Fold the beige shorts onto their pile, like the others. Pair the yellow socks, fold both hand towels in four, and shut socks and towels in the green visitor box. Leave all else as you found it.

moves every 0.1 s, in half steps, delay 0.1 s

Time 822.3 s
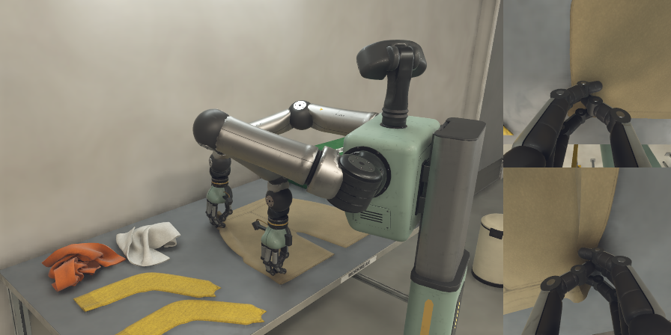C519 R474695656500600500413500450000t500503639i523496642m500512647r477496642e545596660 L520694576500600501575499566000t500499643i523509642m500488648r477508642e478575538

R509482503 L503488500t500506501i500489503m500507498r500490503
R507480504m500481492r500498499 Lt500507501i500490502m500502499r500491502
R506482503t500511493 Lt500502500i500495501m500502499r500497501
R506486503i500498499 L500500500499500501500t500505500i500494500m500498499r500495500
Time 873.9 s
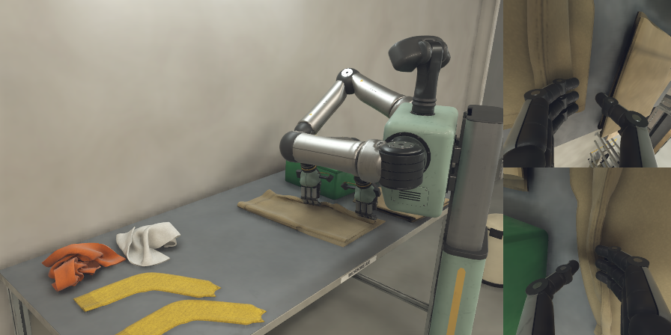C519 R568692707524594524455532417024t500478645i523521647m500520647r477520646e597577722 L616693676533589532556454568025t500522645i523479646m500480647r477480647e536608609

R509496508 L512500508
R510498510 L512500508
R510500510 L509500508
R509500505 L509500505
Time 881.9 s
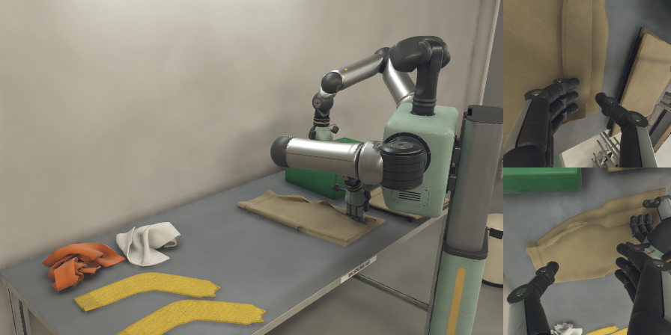C519 R567650694500600500570500429089t500446645i523552647m500552647r477553647e630558728 L607693673535587535558450564026t500522645i523479647m500479647r477479647e528610601

L510498507
L511498505
L511498505m500499501
L509496505501500499500
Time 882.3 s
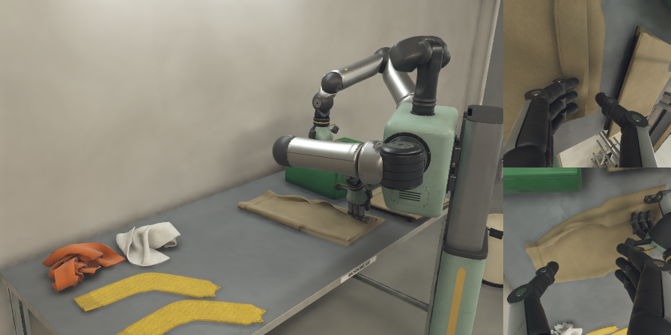C519 R567650694500600500570500429089t500446645i523552647m500552647r477553647e630558728 L609693675535587535558450564027t500522645i523479647m500478647r477479647e530610603

L509496505m500501500
L510498507r500501500
L510498507i500501500
L510498507
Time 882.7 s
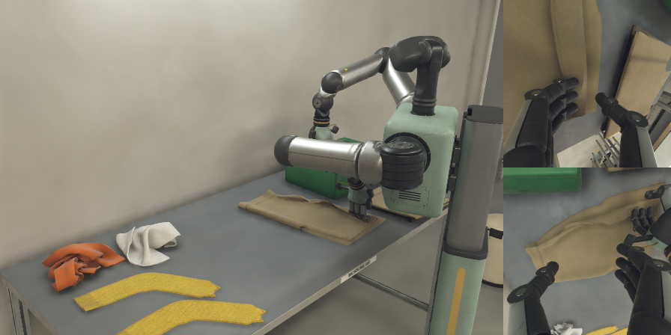C519 R566650694500600500571500429089t500446645i523552647m500552647r477553647e630558728 L611692677536586535558450564026t500522645i523479647m500478647r477479647e531610604

L509498505m500501500
L509498505
L509496505m500501499
L510498507
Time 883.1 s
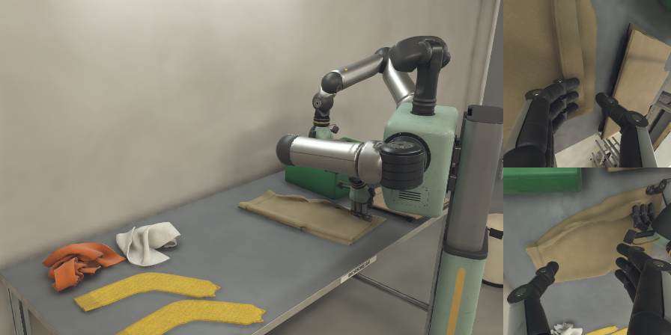C519 R567650694500600500570500429089t500446645i523552647m500552647r477553647e630558728 L612692678536586535558450564025t500522645i523480647m500480647r477480646e533610606

L510498507
L509498505
L509498505
L510500507
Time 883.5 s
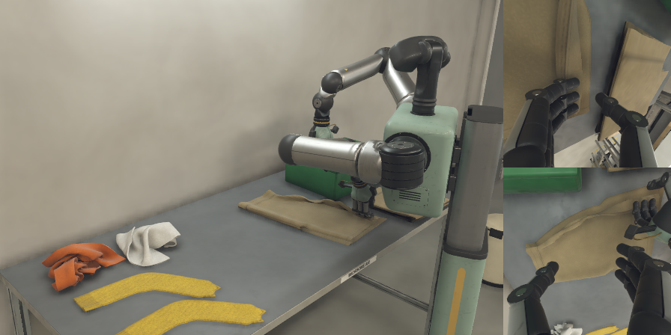C519 R567650694500600500570500429089t500446645i523552647m500552647r477553647e630558728 L614692680536586535558450564024t500522645i523480647m500480646r477480646e535610607

L512500508
L510500507
L509498505500500500500r500499500
L509498505
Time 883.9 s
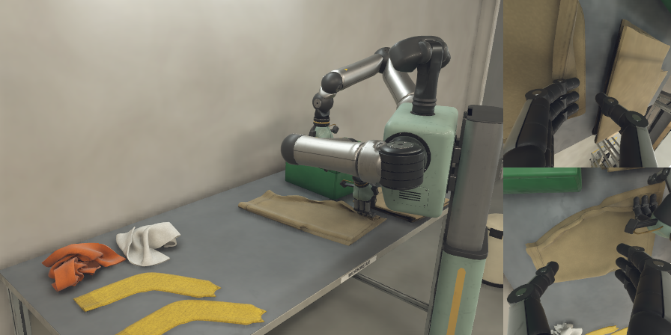C519 R567650694500600500571500429089t500446645i523552647m500552647r477553647e630558728 L616692682536586535558450564024t500522645i523480647m500480646r477480646e537611609

L510498507
L510498507
L507498504
hold
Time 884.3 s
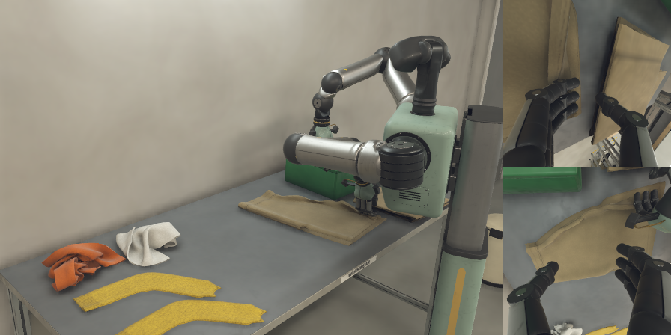C519 R567650694500600500570500429089t500446645i523552647m500552647r477553647e630558728 L618692684536587535558450564024t500522645i523480647m500480646r477479646e538611611

L501500499
hold
hold
L500490497499500501500t500502500i500498500m500497500r500498500
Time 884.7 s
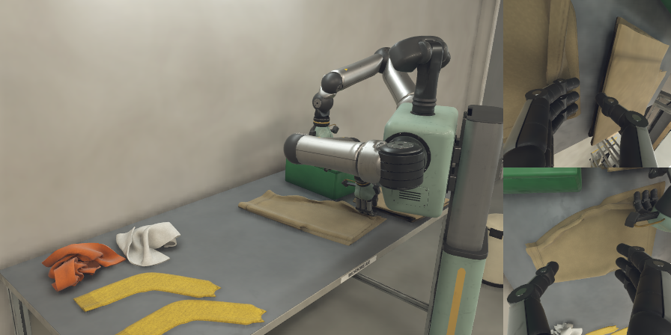C519 R566650694500600500571500429089t500446645i523552647m500552647r477553647e630558728 L618692684536586535558450564024t500522645i523480647m500480646r477479646e539611611

L498482496497498503500m500498500r500499500
L498472493494498503500t500504500i500496500m500496500r500496500
L497466492494498503500t500501500i500499500m500499500r500499500
L495462490494498503500t500504500i500496500m500496500r500496500
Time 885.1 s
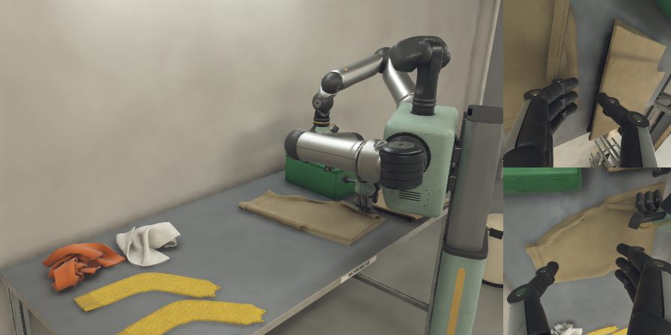C519 R567650694500600500571500429089t500446645i523552647m500552647r477553647e630558728 L617687683534588533558453567030t500525645i523477647m500477646r477477647e539606612

L494462489493496504500t500501500i500499500m500499500r500499500
L487466485490490505500t500505500i500495500m500496500r500496500
L478470477489482503500t500501500i500499500m500499500r500499500
L465472464487478505500t500504500i500496500m500496500r500496500
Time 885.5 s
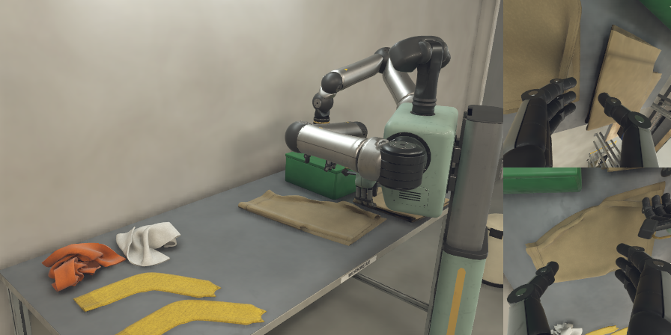C519 R567650694500600500570500429089t500446645i523552647m500552647r477553647e630558728 L614680680529591529554459574036t500528645i523474647m500474646r477474647e539601612

L458472455486476503500t500501500i500499500m500499500r500499500
L449472446486474503500t500504500i500496500m500496500r500496500
L440472441485474505500t500501500i500499500m500499500r500499500
L439474440482474505500t500504500i500496500m500496500r500496500
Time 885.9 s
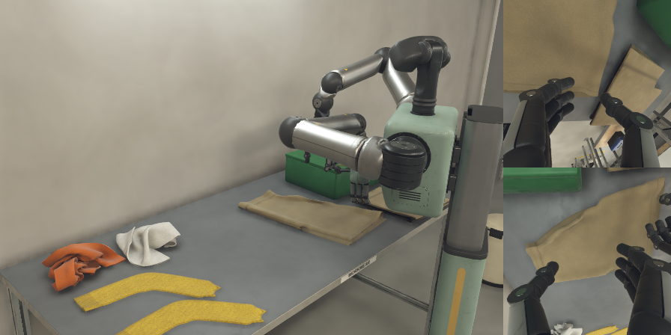C519 R566650694500600500570500429089t500446645i523552647m500552647r477553647e630558728 L603674669521595524539469587041t500530645i523471647m500471646r477471647e532595606

L437476438482472505500t500501500i500499500m500499500r500499500e470448461
L440476441483472503500t500504500i500496500m500496500r500496500e478432460
L445478445483474503500t500501500i500499500m500499500r500499500e486430462
L452484452482474505500t500505500i500496500m500496500r500496500e491450472
